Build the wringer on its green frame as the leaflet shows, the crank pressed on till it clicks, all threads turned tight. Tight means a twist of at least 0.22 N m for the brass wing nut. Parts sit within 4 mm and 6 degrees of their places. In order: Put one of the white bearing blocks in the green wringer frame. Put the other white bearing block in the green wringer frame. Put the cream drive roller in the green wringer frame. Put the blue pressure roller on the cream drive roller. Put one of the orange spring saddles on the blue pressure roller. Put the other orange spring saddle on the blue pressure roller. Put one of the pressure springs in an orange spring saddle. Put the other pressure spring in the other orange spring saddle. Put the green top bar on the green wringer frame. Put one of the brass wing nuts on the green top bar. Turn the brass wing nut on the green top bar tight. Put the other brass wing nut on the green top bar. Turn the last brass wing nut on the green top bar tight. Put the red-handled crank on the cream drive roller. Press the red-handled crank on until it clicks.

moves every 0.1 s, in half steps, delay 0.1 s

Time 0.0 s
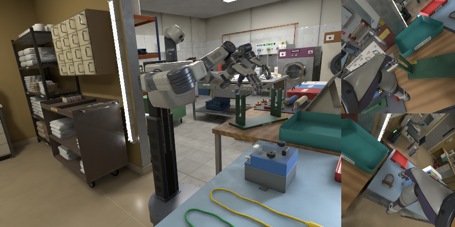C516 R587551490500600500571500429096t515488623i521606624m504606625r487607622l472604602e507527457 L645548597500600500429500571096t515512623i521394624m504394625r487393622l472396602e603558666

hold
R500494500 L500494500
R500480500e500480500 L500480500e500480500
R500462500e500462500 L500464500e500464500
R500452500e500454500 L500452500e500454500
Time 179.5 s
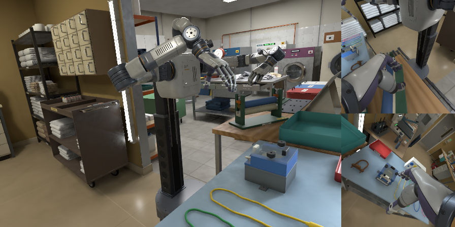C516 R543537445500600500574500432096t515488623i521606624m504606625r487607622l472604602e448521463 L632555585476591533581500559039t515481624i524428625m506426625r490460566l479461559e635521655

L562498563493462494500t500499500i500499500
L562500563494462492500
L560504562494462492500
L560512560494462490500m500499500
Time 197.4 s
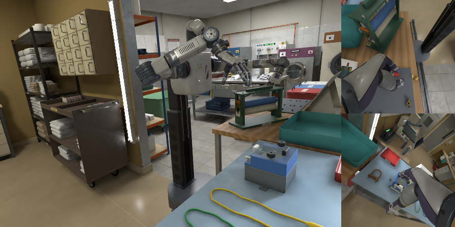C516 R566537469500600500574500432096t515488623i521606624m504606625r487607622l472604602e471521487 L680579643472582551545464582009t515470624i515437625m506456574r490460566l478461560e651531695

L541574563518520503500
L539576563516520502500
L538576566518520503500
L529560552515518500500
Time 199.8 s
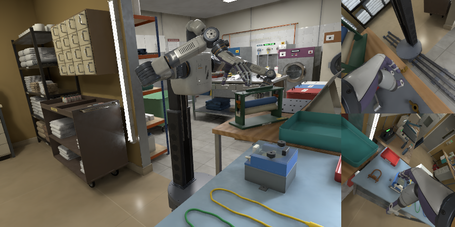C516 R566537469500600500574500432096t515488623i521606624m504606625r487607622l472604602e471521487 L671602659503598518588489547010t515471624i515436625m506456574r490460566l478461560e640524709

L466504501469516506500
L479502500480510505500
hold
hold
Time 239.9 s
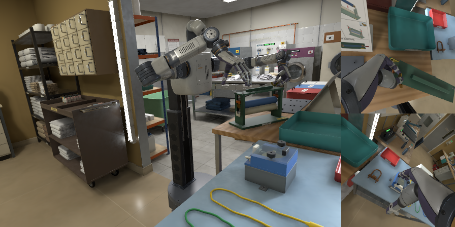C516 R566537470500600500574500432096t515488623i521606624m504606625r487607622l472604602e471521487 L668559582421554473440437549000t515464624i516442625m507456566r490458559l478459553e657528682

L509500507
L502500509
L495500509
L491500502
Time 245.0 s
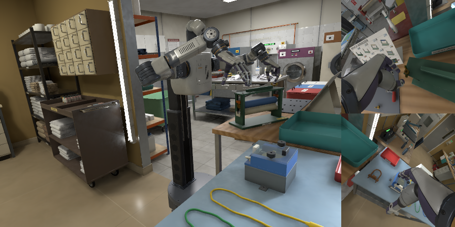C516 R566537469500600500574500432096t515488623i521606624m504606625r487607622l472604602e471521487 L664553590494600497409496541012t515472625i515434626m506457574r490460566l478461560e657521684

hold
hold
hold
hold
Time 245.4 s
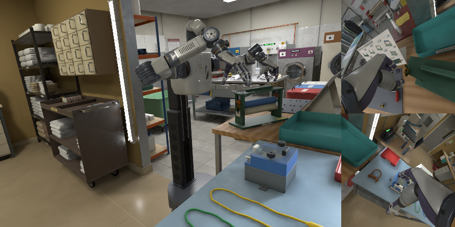C516 R566537469500600500574500432096t515488623i521606624m504606625r487607622l472604602e471521487 L663553591500600500408500539012t515472625i515434626m506457574r490460566l478461560e658520681

L501512498t500505500i500495500
L504522495t500510500i500491500
L503528497
L502524494
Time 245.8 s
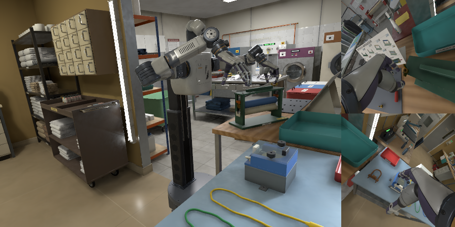C516 R566537469500600500574500432096t515488623i521606624m504606625r487607622l472604602e471521487 L664555590500600500408500539021t515478625i515428626m506457574r490460566l478461560e658521681

L500516479
L497506460
Re502500501 L483502456e517492447
L466500466
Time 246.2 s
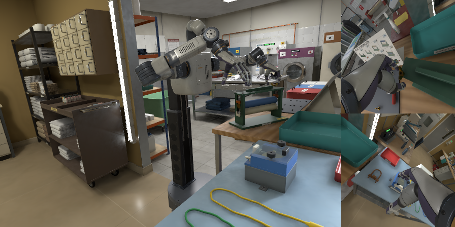C516 R566536470500600500574500432096t515488623i521606624m504606625r487607622l472604602e471521487 L663558585500600500408500539026t515482625i515425626m506457574r490460566l478461560e660522677

L453498489
L451500513
L465500536
L485500548502500501500
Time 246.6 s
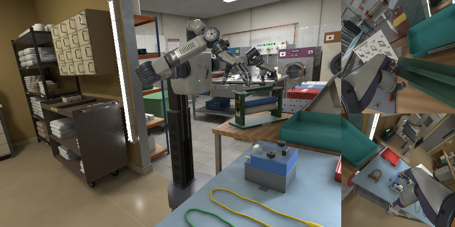C516 R566537469500600500574500432096t515488623i521606624m504606625r487607622l472604602e471521487 L655558584500600499408500539028t515482625i515421626m506457574r490460566l478461560e661521671

L512500547i500505499
L533500538i500505499
L549500518i499503499
L552502493
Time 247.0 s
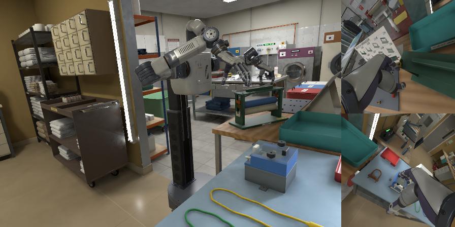C516 R566537469500600500574500432096t515488623i521606624m504606625r487607622l472604602e471521487 L657558592500600500408500539024t515482625i516429625m506457574r490460566l478461560e658522680

L540504467i498497500
L522504452i498495501
L493502450i499494501
L469500460i500494501e513494452
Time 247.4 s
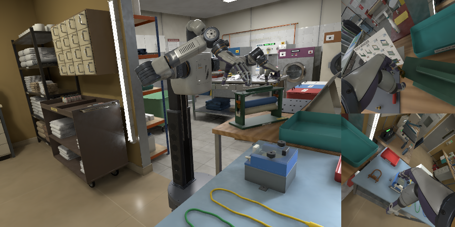C516 R566537470500600500574500432096t515488623i521606624m504606625r487607622l472604602e471521487 L664559586500600500408500539025t515482625i514428625m506457574r490460566l478461560e660522677

L455498483
L450498507i501499500
L462500531i501502500
L480500544i501505500
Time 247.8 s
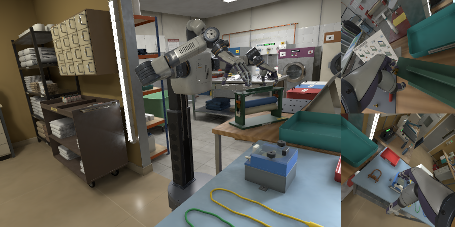C516 R566537469500600500574500432096t515488623i521606624m504606625r487607622l472604602e471520487 L655559583500600500408500539029t515482625i514419626m506457574r490460566l478461560e662522671

L505500549
L528502543i500507499
L545502525i499506499
L553502502500498500500
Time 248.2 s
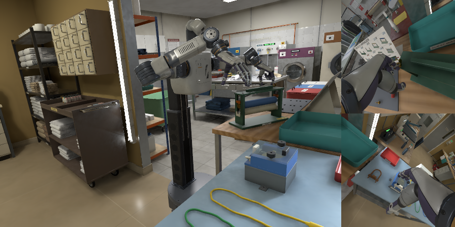C516 R566537469500600500574500432096t515488623i521606624m504606625r487607622l472604602e471520487 L657559591500600500408500539025t515482625i516427625m506457574r490460566l478461560e659522680

L546502475
L529502456i499496501
L500502448i499494501
Re499500502 L475502456e517494447
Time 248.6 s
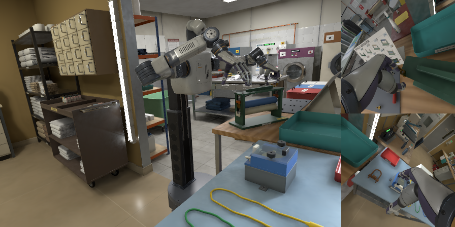C516 R566537470500600500574500432096t515488623i521606624m504606625r487607622l472604602e471520487 L664559587500600500408500539024t515482625i515429625m506457574r490460566l478461560e659522678

L456500478i500496500
L450498501
L458498524
L474500541
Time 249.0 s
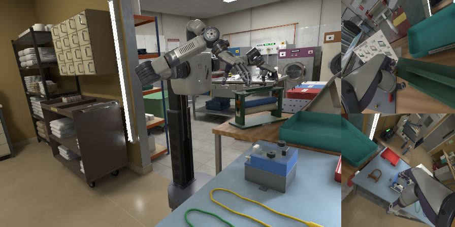C516 R566537469500600500574500432096t515488623i521606624m504606625r487607622l472604602e471520487 L656559583500600500408500539029t515482625i514420625m506457574r490460566l478461560e662522671

L501502550i501505500
L523502546i500506500
L542500530i499506499
L552500508i498504499
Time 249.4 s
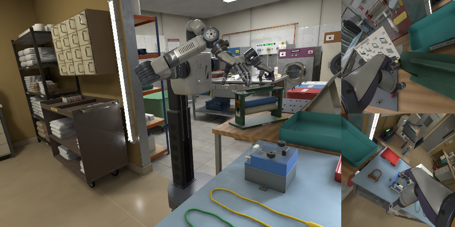C516 R566537469500600500574500432096t515488623i521606624m504606625r487607622l472604602e471520487 L656559591500600500408500540026t515482625i516425626m506457574r490460566l478461560e659522679

L549502480
L534504460i499496501
L506504450i499495501
L482502453i500495501e517496445
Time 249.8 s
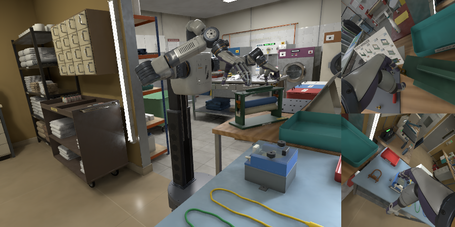C516 R566536470500600500574500432096t515488623i521606624m504606625r487607622l472604602e471520487 L664559587500600500408500539025t515482625i515428625m506457574r490460566l478461560e659523679

Re502506499 L460500472i500496500e511492460
L450498493i501498500
L455500519
L471500538i501503500
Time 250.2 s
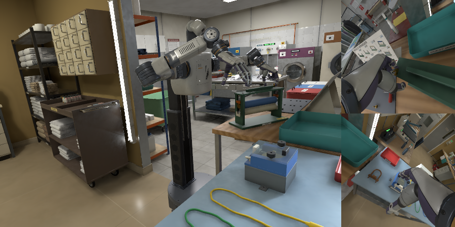C516 R566537469500600500574500432096t515488623i521606624m504606625r487607622l472604602e471521487 L656559583500600500408500539029t515482625i514420625m506457574r490460566l478461560e662522671

L493500550i501505500
L515500550i500506500
L537500533i499507500
L550502514i498505499
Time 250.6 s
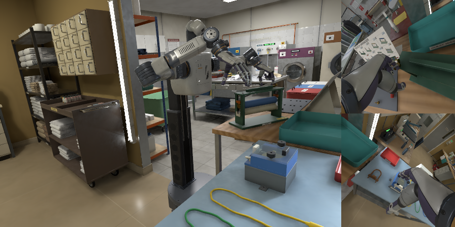C516 R566537469500600500574500432096t515488623i521606624m504606625r487607622l472604602e471521487 L656559591500600500408500539026t515482625i517425626m506457574r490460566l478461560e659522679

L551502487
L541502466i499496500
L513502452i499494501
L493500450i499493501
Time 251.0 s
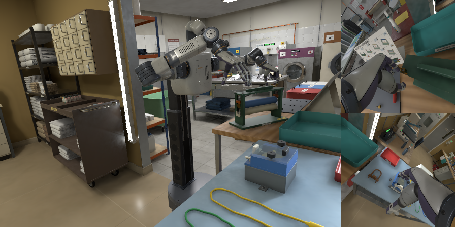C516 R566536470500600500574500432096t515488623i521606624m504606625r487607622l472604602e471521487 L664559588500600500408500539024t515482625i515430625m506457574r490460566l478461560e659523680

L488488470
L498474491500498500500i500497500e503484488
L511474507500492500500i501501500
L520484512500484500500
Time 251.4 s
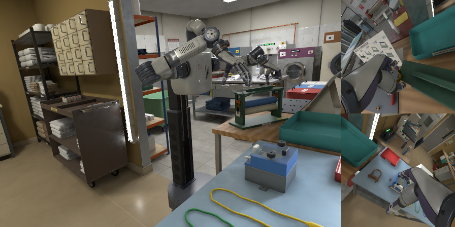C516 R566537469500600500574500432096t515488623i521606624m504606625r487607622l472604602e471521487 L663556583500600500407500538027t515482625i514422626m506457574r490460566l478461560e661522672

L516494509500486500500i501502500
L508498502
hold
hold
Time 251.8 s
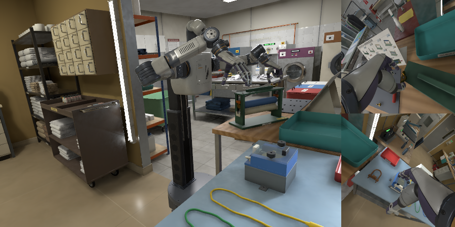C516 R566537469500600500574500432096t515488623i521606624m504606625r487607622l472604602e471521487 L665555584500600500405500531027t515482625i515424626m506457574r490460566l478461560e661521672

hold
L499502502500488500500t500489500i500511500
L499504502501474498500t500495499i500505499m500500499l501500499
L500508500501472498500t500496500i500504500m500499500l501500500
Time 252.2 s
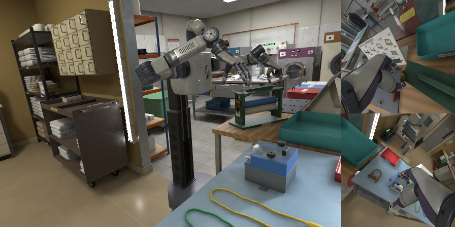C516 R566537470500600500574500432096t515488623i521606624m504606625r487607622l472604602e471521487 L665555585500600500403500526019t515477625i515429626m506457574r490460566l478461560e661521672

L501510498500478500500i500501500
L500512500500488500500t500495499i500506499m500500499r500500499l500500499
L499514502t500496500i500504500m500501500r501500500l499500500
L499514502t500497499i500503499l500500499
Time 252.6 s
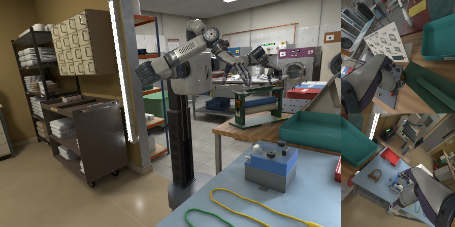C516 R566537469500600500574500432096t515488623i521606624m504606625r487607622l472604602e471521487 L665557584500600500401500513014t515474624i515434625m506456574r490460565l479461559e662521667

L500514500500506500500t501494499i501505499m500500498r500500499l500500499
L500508500499532502500t500499500i500501500m500499500r499500500l501500500
L500504500499564502500t500496500i500504500m500500499r499500499
L499500502500582500500t499503501i499496501m500500502r500500501
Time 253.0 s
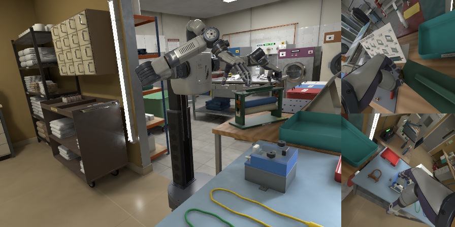C516 R566537469500600500574500432096t515488623i521606624m504606625r487607622l472604602e471521487 L665559584500600500404500527008t515470624i516437625m507456573r490460565l479461559e662522670

L499500502498586499500t500497500i500502500m500500501
L499500502498586499500t499502500i500499500e473498567
L500500500500588500500t498502500
L500500500500588500500t497503500
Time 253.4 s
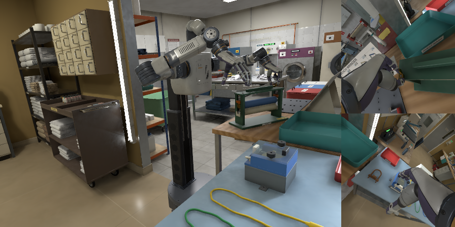C516 R566536470500600500574500432096t515488623i521606624m504606625r487607622l472604602e471521487 L665559585500600500435500576009t517470624i515435625m507457574r490460566l479461559e657523684

L500500500498586501500
L500500500498586501500t497500500
L500500500499586502500t498495499i501505499m500500499r500500499
L500500500500588500500t498491498i501510498m500500497r500500497l500500498
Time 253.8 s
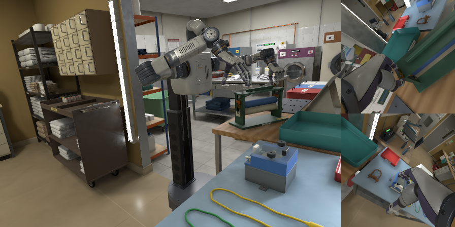C516 R566537470500600500574500432096t515488623i521606624m504606625r487607622l472604602e471521487 L665559585500600500489500599011t518471624i515434625m507456574r490460566l479461559e654524689

L498500499500588500500t498489497i502512497
L498500499500588500500m500500497r500500497l501500497e522504452
L496500499500582500500i502511497m500500497r500500497
L494500500500556500500t494492498i502510497m500500497r500500497l501499498
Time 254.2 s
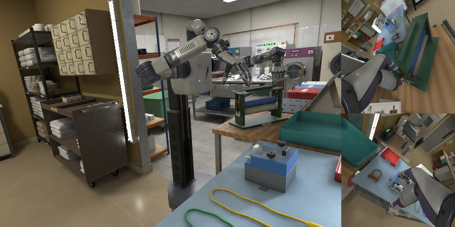C516 R566537469500600500574500432096t515488623i521606624m504606625r487607622l472604602e471521487 L666559584500600500546500589009t523469624i515434625m507456571r490460562l479461556e657525683

L493500502t492493498m500500497r500500497l500500498
L493500504500508500500t491492498m500500497r500500497l500500498
Lt491491498i502511497m500500497l500500498
Lt491490498m500500497r500499498l500499498
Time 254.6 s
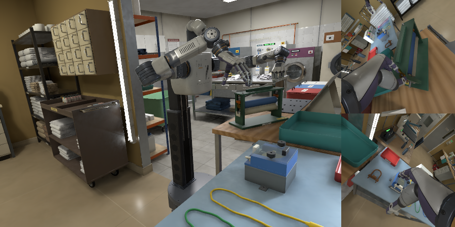C516 R566537469500600500574500432096t515488623i521606624m504606625r487607622l472604602e471521487 L666559584500600499559501581009t525469624i515435625m507456567r490460559l479461554e659526678

L493498504502496501500t493492498m500500499l500500499
L493498504502484501500t492497499i501506499m500500502r500500502l500500502
L493490504502482501500t491502500i500502500m499500505r500501506l500501503
L493476502500490500500t491504500i500500501m499502506l500501506
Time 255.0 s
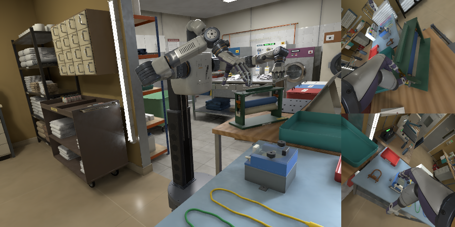C516 R566537469500600500574500432096t515488623i521606624m504606625r487607622l472604602e471521487 L666559584499600500553501585008t524469624i515434625m507456566r491460559l479460554e659526679

L495458503500496500500t493504501i500501500
L496442505t492502500m500501503r500500502l500499503
L504446524501492498500t493501500r500500502l500500501
L516466554501480498500t498499500m500499502
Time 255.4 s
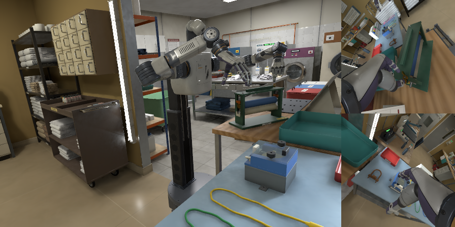C516 R566537469500600500574500432096t515488623i521606624m504606625r487607622l472604602e471521487 L665551585499600499550501587011t515473624i515434626m506458571r491460564l478461559e659524680

L529482585500470500500
L532492602500466500500t502499500l501500501
L531494606500464500500m500499501
L529496605500462500500m500499501
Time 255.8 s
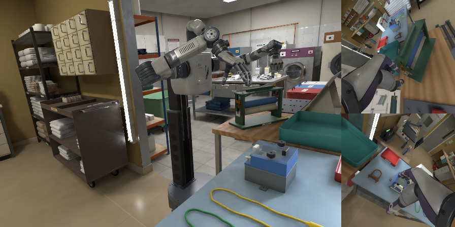C516 R566537470500600500574500432096t515488623i521606624m504606625r487607622l472604602e471521487 L670547602500600499531501595011t515472624i515434626m506458573r491460565l479461560e652522693

L530500602502462501500m500499501
L529510597502462501500
L529526591500462500500
L525546584500462500500e432498560
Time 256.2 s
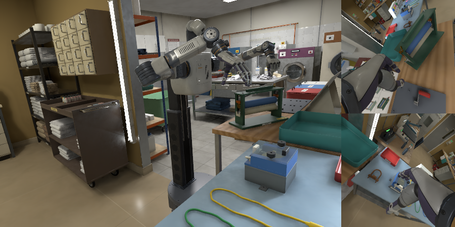C516 R566537469500600500574500432096t515488623i521606624m504606625r487607622l472604602e471521487 L676548622500600500504500600011t515471624i515434626m506457574r491460566l479461560e638521710

L522564577500462500500e436504553
L520576570500462500500e436500545
L521582568500462500500
L519586567502462501500
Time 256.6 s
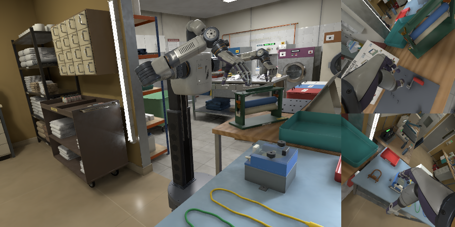C516 R566537469500600500574500432096t515488623i521606624m504606625r487607622l472604602e471521487 L681561638500600499477501597011t515471624i515434626m506457574r491460566l479461560e625521721

L519584567500462500500
L519584567501462498500
L521584568501462498500
L521584568500462500500
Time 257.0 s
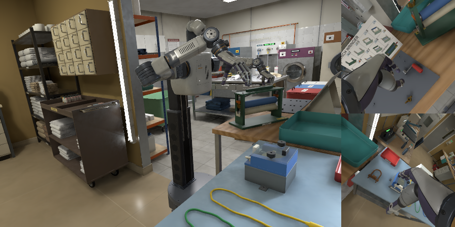C516 R566537469500600500574500432096t515488623i521606624m504606625r487607622l472604602e471521487 L684578652500600499452500588011t515471624i515434626m506457574r491460566l479461560e615518726

L521586568500462500500e483496508
L521584568500462500500
L515564552501470498500
L507534527
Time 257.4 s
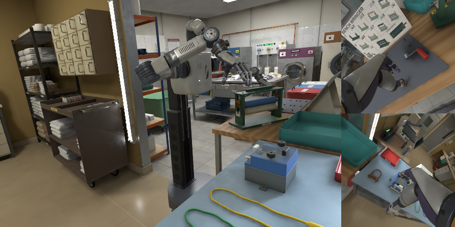C516 R566537470500600500574500432096t515488623i521606624m504606625r487607622l472604602e471520487 L689596665499600499431500572011t515471624i515434626m506457574r491460566l479461560e611516728

hold
hold
hold
hold
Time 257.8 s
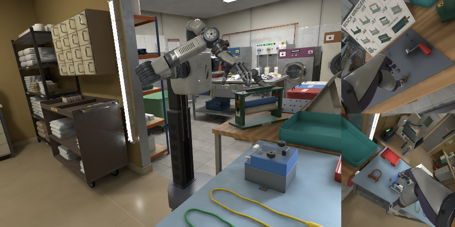C516 R566537469500600500574500432096t515488623i521606624m504606625r487607622l472604602e471520487 L689598667500600499428501570011t515471624i515434626m506457574r491460566l479461560e612516728

hold
L501522498
L501542498499498502500
L501548498
L501540498
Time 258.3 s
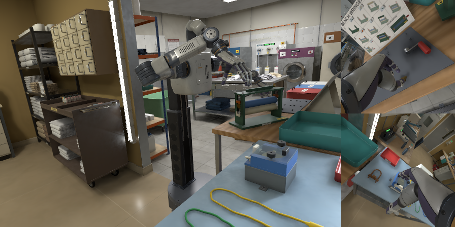C516 R566537469500600500574500432096t515488623i521606624m504606625r487607622l472604602e471520487 L689602667500600499428500569011t515471624i515434626m506457574r491460566l479461560e614516727

L501532498
L500526500
L500518500
hold
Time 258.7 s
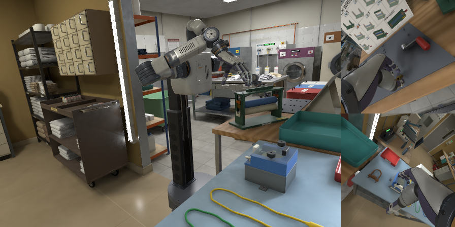C516 R566537469500600500574500432096t515488623i521606624m504606625r487607622l472604602e471520487 L689609666499600499428500569011t515471624i515434626m506457574r491460566l479461560e617517725

hold
hold
Lt500496500i501506500
hold
Lt500496500i501506500
